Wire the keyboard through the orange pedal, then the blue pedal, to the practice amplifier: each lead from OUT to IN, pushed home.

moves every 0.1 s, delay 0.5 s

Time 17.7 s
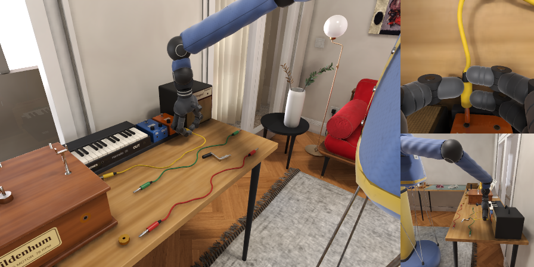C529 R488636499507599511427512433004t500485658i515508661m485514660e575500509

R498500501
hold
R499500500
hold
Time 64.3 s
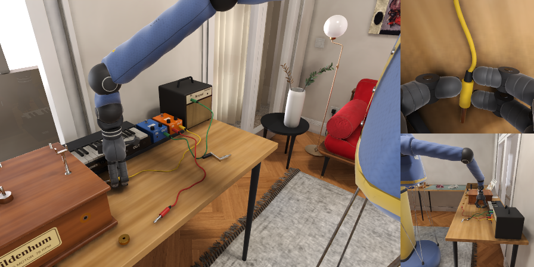C529 R430645426495600500541502409010t500483659i515515659m485515660e517501465

Ri500495500
Rt500508496i500496497m500495497
Rt500515492i500491494m500489494
Rt500520488i500487491m500485492
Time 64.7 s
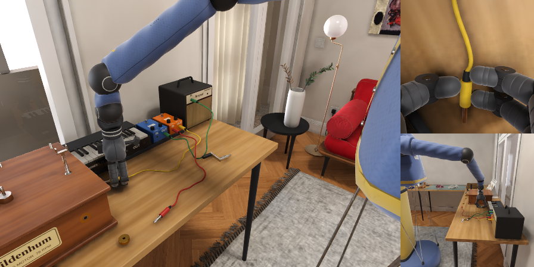C529 R430645426495600500541502409010t500481659i515511660m485515660e517501465

R500499499
R501493499500501501500i500486492m500485493
R501486499500502501500
R502479500501503502500
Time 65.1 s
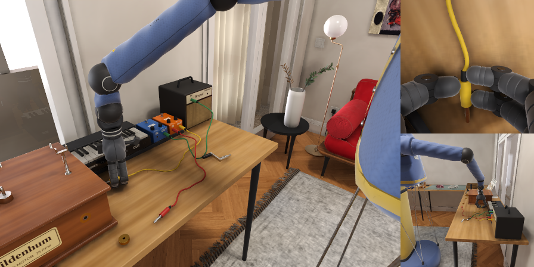C529 R430645426495600501541502409008t500481659i515508660m485515660e517501465

R505473501501505504500
R511465505502508509500
R516460508503511514500e535475540
R523464512503514518500e543478545
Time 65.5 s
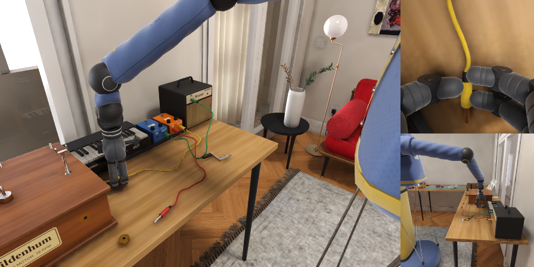C529 R430644426495600500540503408004t500484658i515508659m485514659e518500466

R527470516502516520500
R533479523499519517500
R536484531497522513500e553500539
R539493538495524508500e551503533
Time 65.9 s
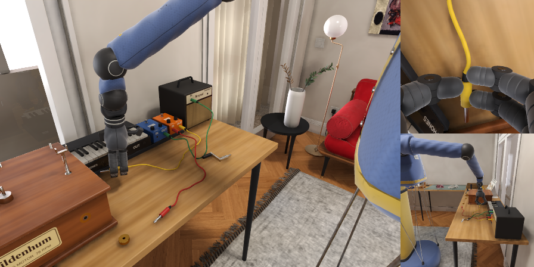C529 R433630428485599504530509405004t500484658i515508660m485513660e528491478

R539499540494525504500e546504527
R538505540494526499500e536503521
R535510537495525494500e520501511
R529516530497523488500
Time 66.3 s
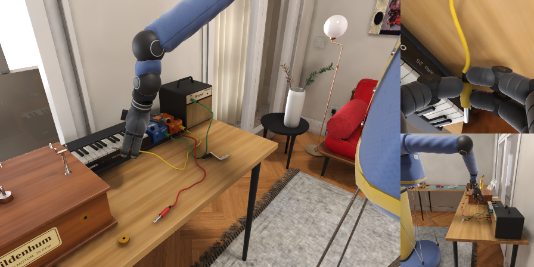C529 R443618435463592511506515401004t500484658i515508660m485513660e543487492

R522521525499522484500
R515524519501519480500
R510527515502517477500
R504527515503515478500e445508463
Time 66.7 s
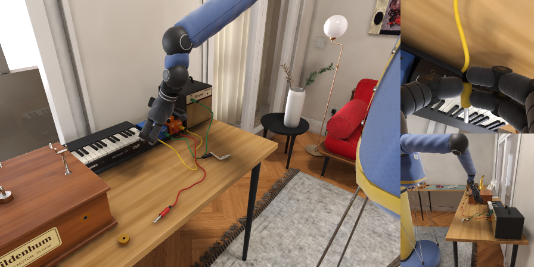C529 R459617453462591518470506405004t500484658i515508660m485513660e562489504

R499525516504513481500e444503459
R493517516504508487500e457503466
R490511513503504492500e471506475
R494505507
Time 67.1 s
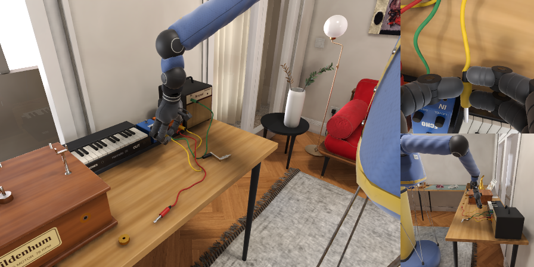C529 R469625465487597523443512418004t500484658i515508660m485513660e557492501

hold
R500500499
hold
hold
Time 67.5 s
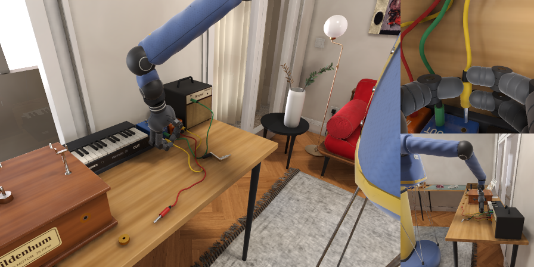C529 R470636473518595526435532431004t500484658i515508660m485513660e535495485

hold
R499500500500501500500
R496500501501504501500
R494500503501505501500
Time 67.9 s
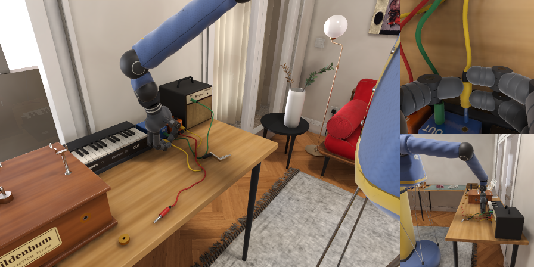C529 R468636474520594527435533432004t500484658i515508660m485513660e534496484

R492500505
R491499507
R491500507
R491500507500499500500
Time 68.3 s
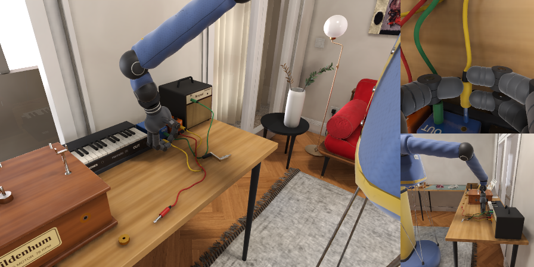C529 R468636474520594527434533433004t500484658i515508660m485513660e534496483

R491500507500497500500
R490500509500496499500
R489500509
R489500508
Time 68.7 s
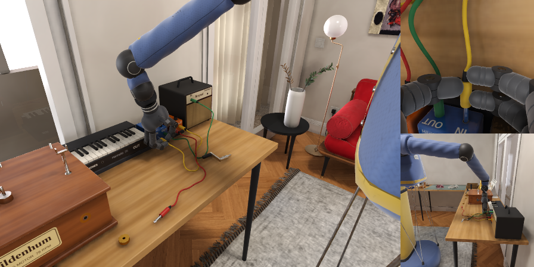C529 R465636477521594527431533435004t500484658i515508660m485513660e533497482

R493500505
R497500502
R500500499
R501500498
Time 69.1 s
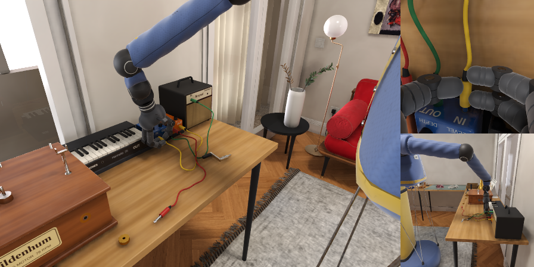C529 R461636480521594527434534433004t500484658i515509660m485513660e530498480

R501500498
hold
R501500498500500500500
hold
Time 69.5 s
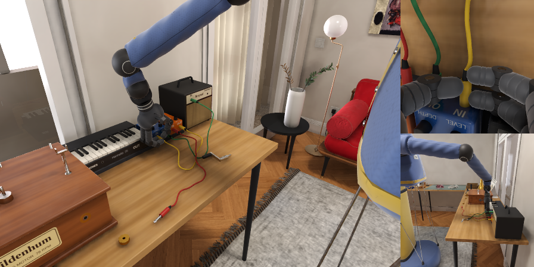C529 R460636481520594527435534432004t500484658i515509660m485512660e530498480

hold
R500500499t500516490i500487492m500488493
Rt500507495i500498496m500496496
Rt500496500i500510499m500506499
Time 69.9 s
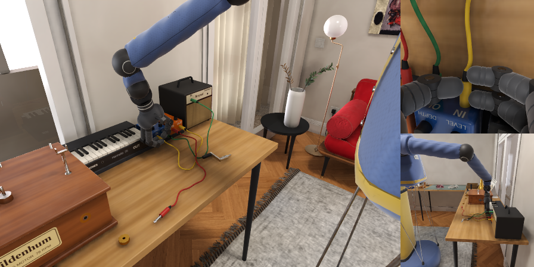C529 R460636481520594527434534432004t500484658i515509660m485512660e530497480

Rt500492501i500513500m500510500
Rt500491502i500513501m500510501
R500498497t500493501i500508501m500508501
R501488491499497501500t500498500i500503501m500505501
R502477484498492504500m500501500
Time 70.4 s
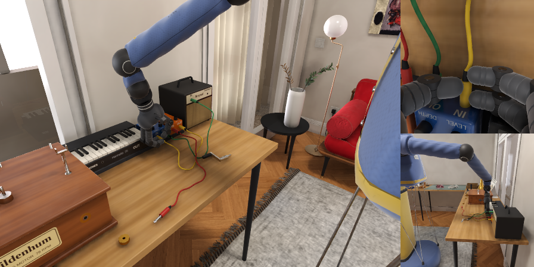C529 R461636481520594527434534432006t500484658i515510659m485514660e531497481

R505471477497486510500i500499500m500499500
R508473470496482515500t500501500m500498500
R510478468496480519500e550479538
R510484467497480520500e551486536
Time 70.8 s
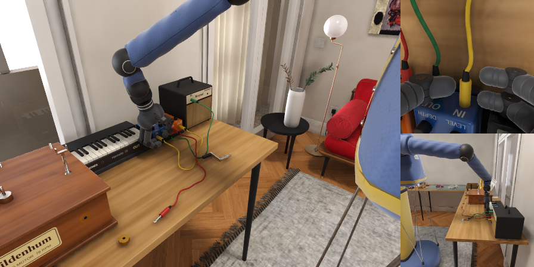C529 R460635479519594527435533431027t500475659i515523660m485524660e531496481

R510489462499478518500e543493528
R510493455500475514500e532497520
R510493448502473510500e518496510
R511497443504471506500e505499503
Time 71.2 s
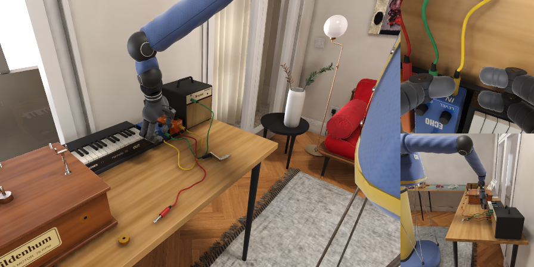C529 R462624470498597525447521418025t500476659i515523660m485523660e542487491

R511499440506471502500e489498495
R510500439507472499500e477497487
R510501440507472496500e470495482
R510503442506472494500e468493479
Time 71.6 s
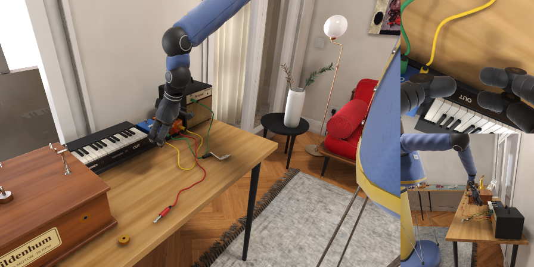C529 R466619450467593518478511403024t500476659i515523660m485523660e559483502

R509504445505472492500e466491476
R508505449504473490500
R507508454503474486500
R505509460502476484500
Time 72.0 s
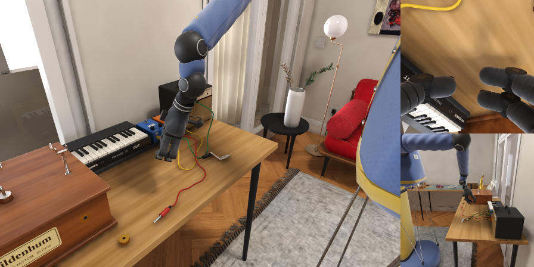C529 R470618428460591513514520403024t500476659i515523660m485523660e553482499

R503514467500478483500
R503518472498480483500
R502521481498486487500e481507480
R501520488499493493500
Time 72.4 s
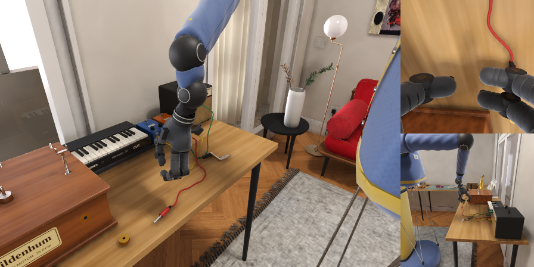C529 R474620406469595505554522419024t500476659i515523660m485523660e537480488

R501513495499497497500
R501505498
hold
hold
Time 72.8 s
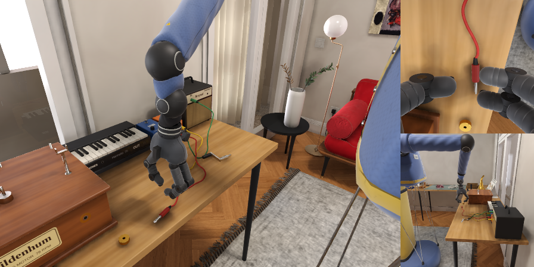C529 R476627393491600499580506440024t500476659i515523660m485523660e524481476

R499510498501500500500
R499520498
R499524498
R500521498
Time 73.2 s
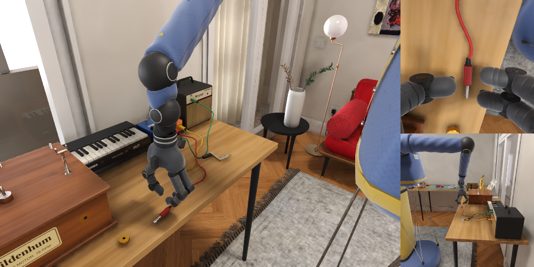C529 R477631391496600497583502444024t500476659i515523660m485523660e521484472

R500518499
R501515499e499507498
R501512498
R500509498
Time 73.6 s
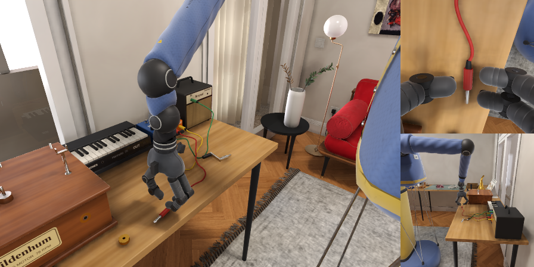C529 R476636391496600498583502444024t500476659i515523660m485523660e520487471

hold
hold
hold
hold
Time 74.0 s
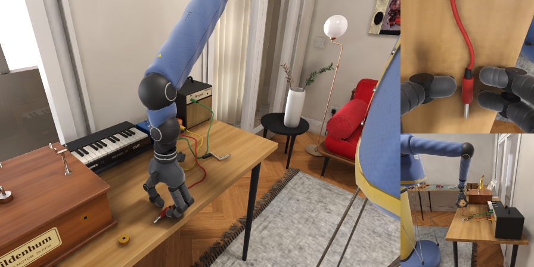C529 R477643391496600498583502444024t500476659i515523660m485523660e520493469

hold
R500501499
hold
R501501499
hold
Ri500501501
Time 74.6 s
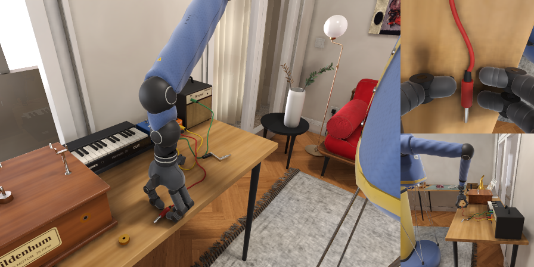C529 R477645391496600498583502444024t500476659i515522660m485523660e519494469

hold
R500501499t500504500i500497501m500496500
Rt500505500i500496501m500495500
R499501500i500495500m500495500
Rt500504500i500495500m500495500
Rt500503500i500495500m500495500
Rt500503500i500495500m500495500
Rt500504500i500495501m500498500
Rt500499499i500495500m500501499
Ri500495500m500501500
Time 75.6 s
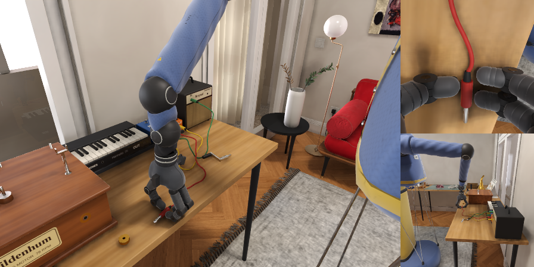C529 R476645391496600498583502444016t500480659i515519660m485519660e519494469

Ri500494500
Ri500495500
Ri500495500
Rt500505498i500497498m500496498
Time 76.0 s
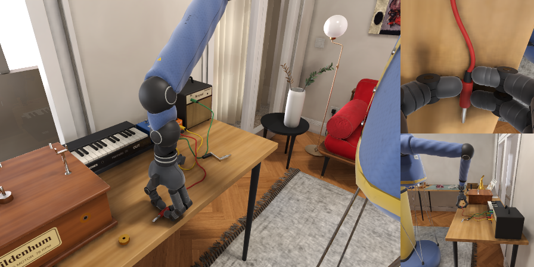C529 R476645391496600498583502444008t500483660i515513660m485515661e519494469

Rt500512494i500493495m500491495
Rt500518490i500488492m500486493
Rt500519489i500486491m500485492
R500499499
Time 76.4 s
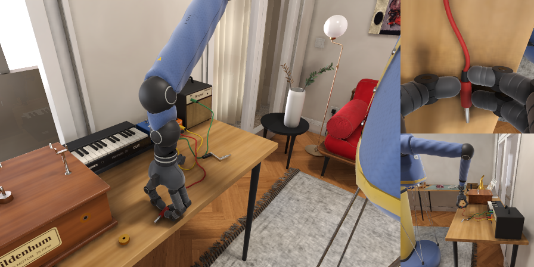C529 R476645391496600498583502444009t500481659i515508661m485516660e519494469

R500493499500501500500
R500486500500503501500i500485491
R500477502501505503500m500485492
R500470504501508505500e509476513
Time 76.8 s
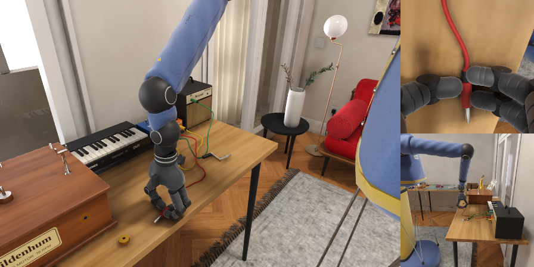C529 R476645391496600498583502444005t500484658i515508660m485514659e519494469

R499463511501513510500e518474522
R498461518501518514500e525476528
R498465524500521517500e530482532
R496474528499522517500e532491531
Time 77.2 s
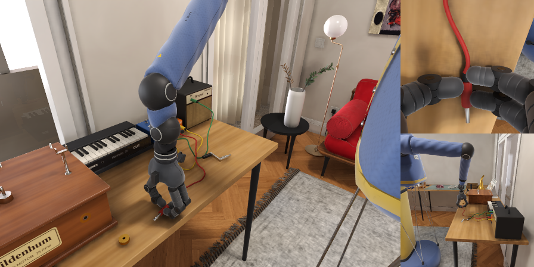C529 R476642391495600498582503442004t500484658i515508660m485514660e520493470

R494482534497524514500e535497531
R492487538495526511500e534498530
R492492541494527508500
R493497543493527506500
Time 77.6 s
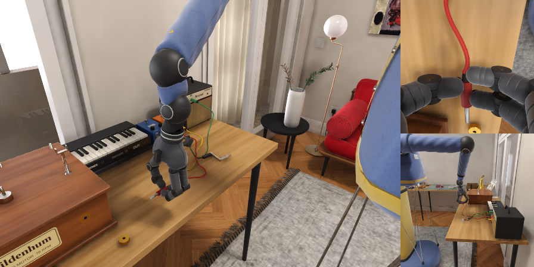C529 R475627396481598501568514428004t500484658i515508660m485514660e527483478

R492500544492527504500
R492502544492527502500e528505519
R491505542492527501500e521503514
R491508540491527499500e518505510
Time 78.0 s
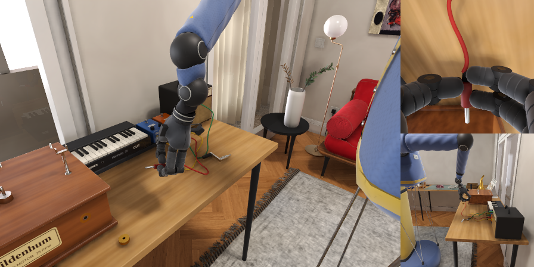C529 R472617411463593507536521409004t500484658i515508660m485514660e540481490

R491513538491526495500
R492518534491525491500
R493524529491523487500
R491526526492522485500
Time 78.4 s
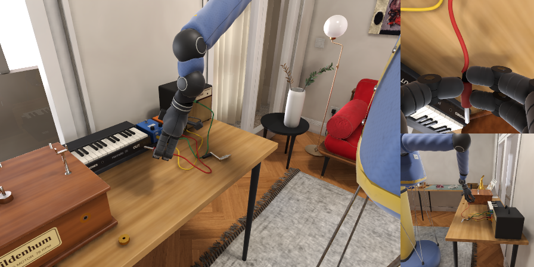C529 R469617430461591512496511401004t500484658i515508660m485514660e553484499

R489527524494519485500t500516490i500486492m500487493e475517483
R486525524495516487500t500514492i500488493m500488494e471514480
R485518519497510491500t500512494i500490495m500490496e479511484
R486510515499505496500t500510495i500491496m500492496e486508489
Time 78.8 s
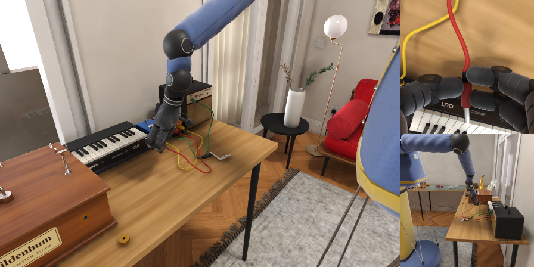C529 R465622446473595512459500409004t500484658i515508660m485514660e557488501

R493504508t500507496i500493496m500493497
R498501501501500500500t500505497i500495497m500495497
Rt500504498i500496498m500496498
hold
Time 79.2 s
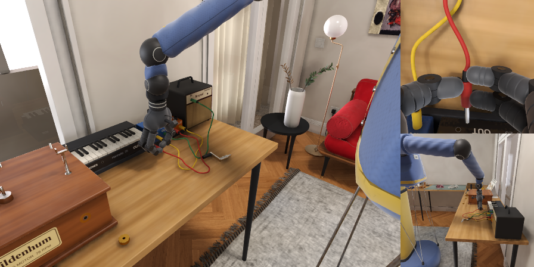C529 R461634458496600506435502424004t500484658i515508660m485514660e548495495

R500501499
R498500500500503500500
R496500501500506500500
R495500502500505499500
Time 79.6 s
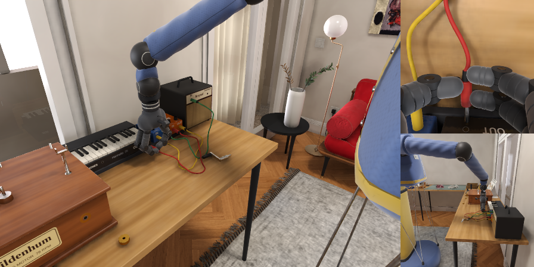C529 R457636462500600505431504427005t500484659i515509661m485514660e545497492

R496500502
R496500502
R497500503
R497500503
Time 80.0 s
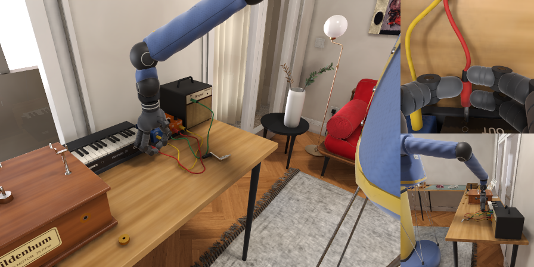C529 R457636462500600505430504428006t500483659i515509661m485514660e544497492

R496499503
R495500503
R494500505
R500500499t500506497i500495497m500496498
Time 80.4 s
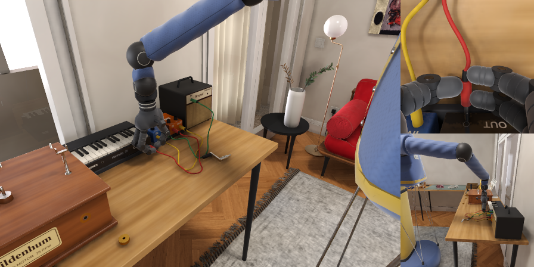C529 R455636463501600505427504432006t500483659i515509661m485514660e543498491

hold
Rt500507497i500494497m500495498
hold
hold
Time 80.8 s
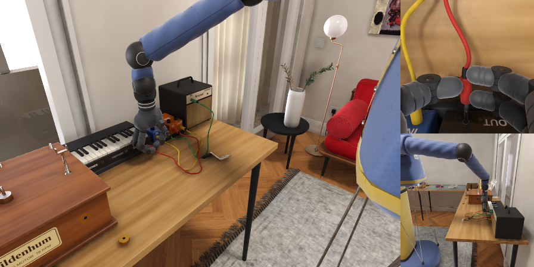C529 R454636464502600505428504431005t500483659i515508661m485514660e542499490

R501497498t500508495i500492495m500494497
R503496497
hold
Rt500510495i500491495m500493497
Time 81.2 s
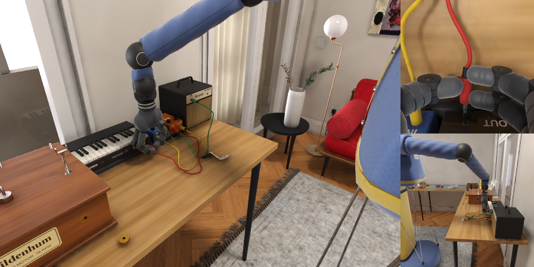C529 R454637464501600505427504431005t500484659i515509661m485513660e542499490

R500500498
hold
Rt500511493i500489494m500492495
hold
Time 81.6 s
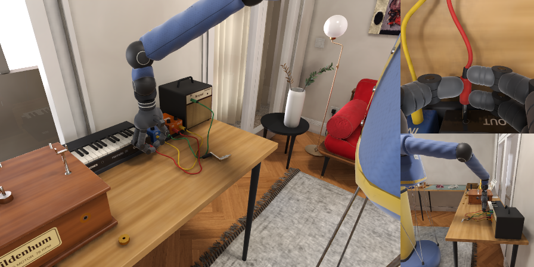C529 R455636463501600505427504432004t500484659i515509661m485513660e543498491

R501500499500498500500
R501500499500495500500t500513492i500488493m500491495
R500500500500495500500
R499500501
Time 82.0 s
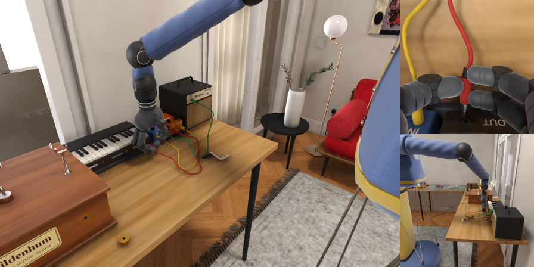C529 R455636463501600505427504431004t500484659i515509661m485513660e543498491

R497500502t500514491i500487492m500490494
R497500502
R497500502
R497500502t500515491i500486492m500488494
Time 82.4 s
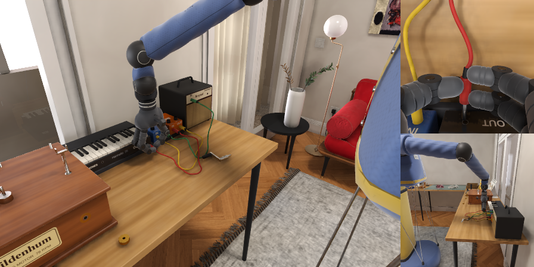C529 R455635463501600505430504429004t500484659i515509661m485512660e543498491

R497500502
R497500502500500500500t500516490i500485491m500488493
R498501502
Rt500517489i500484491m500487493
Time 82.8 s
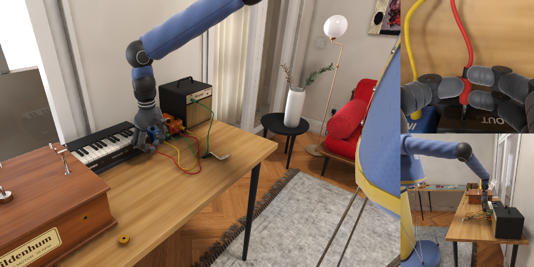C529 R454635464501600505431504428004t500484659i515509661m485512660e543498491

hold
R500500500t500518488i500483490m500486492
hold
R498500502t500519487i500482489m500485492
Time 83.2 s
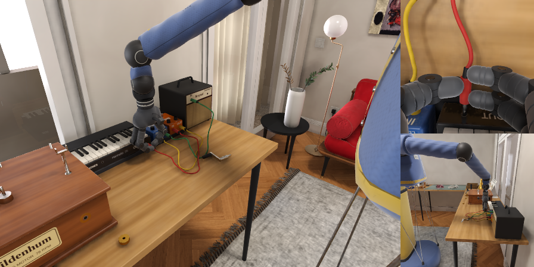C529 R452635465501600505431504427004t500484659i515509662m485512660e542498490

R495500504
R493500507500500500500
R492500508500499500500
R491500509
R489500511
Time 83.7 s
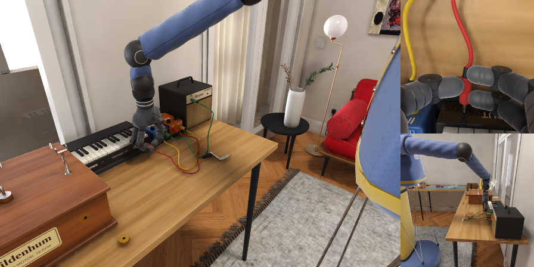C529 R452636465501600505432504427004t500484660i515509662m485512660e542498490

R490501509
R493501507
R496500504
R499500501
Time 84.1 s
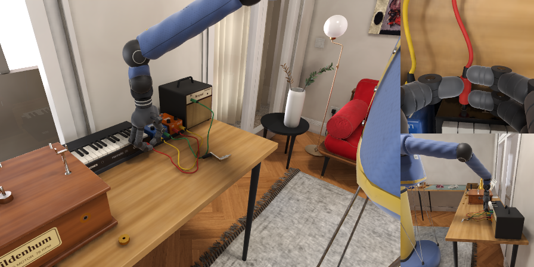C529 R450635467501600504432504426004t500484660i515508662m485512660e541498489

R501500500
hold
hold
R501500499t500520487m500485491
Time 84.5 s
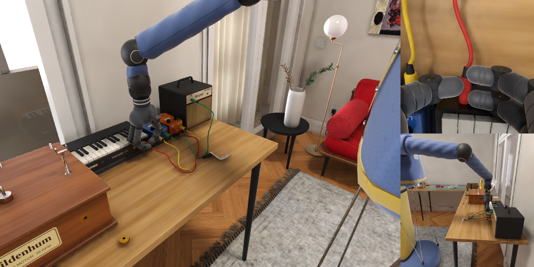C529 R449635469501600504433504426004t500484660i515508662m485512660e540499488

R502500499t500512492i500491493m500493494
Rt500497497i500509498m500507498
Rt500485499i500516499m500513499
R501499498500500500500t500482501i500515499m500516501
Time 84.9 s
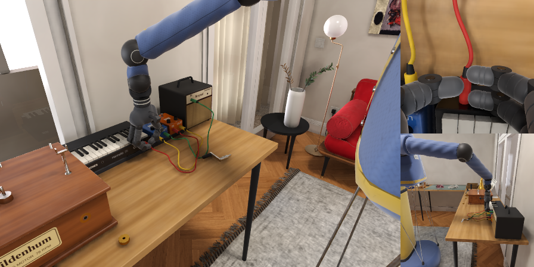C529 R449635469501600504433504426004t500484660i515508662m485512660e540498489

R501497497i500516500m500518501
R504490494500500501500t500495501
R510481490501500503500t500499499i500506500m500504500
R519473483502500506500m500499500
R526471476503500509500m500497500e530480523
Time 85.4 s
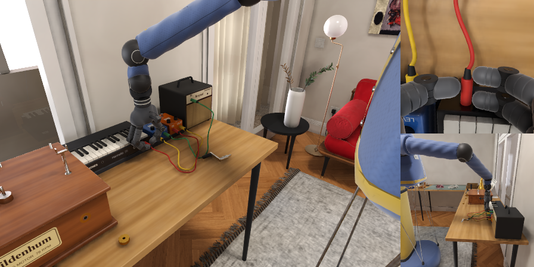C529 R449635469501600504432504426020t500477658i515518660m485520659e541498489

R530473472503500511500
R532477470503499511500
R532479470503499512500
R532482469503500512500e531494517
